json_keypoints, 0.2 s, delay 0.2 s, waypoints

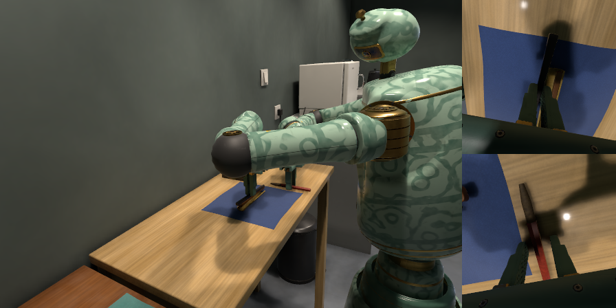R 394 -29 16, 0 1 -100, 0 -100 -1, 33. L 450 182 68, -1 0 -100, 100 -8 -1, 7. Base. Camera 53 897 448, 52 -80 -30, -85 -52 -6
{"right": {"points": [393.8, -29.4, 135.9, 394.2, -2.2, 16.0, 394.4, -55.1, 15.7]}, "left": {"points": [450.8, 181.9, 188.3, 463.3, 181.2, 68.2, 436.0, 183.4, 68.5]}, "base": [0.0, 0.0, 0.000]}

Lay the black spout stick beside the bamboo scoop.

{"right": {"points": [393.7, -29.5, 136.4, 394.0, -2.6, 16.6, 394.3, -54.6, 16.2]}, "left": {"points": [465.0, 121.3, 168.3, 474.3, 120.6, 48.3, 454.1, 120.9, 48.4]}, "base": [0.3, -0.1, 0.001]}
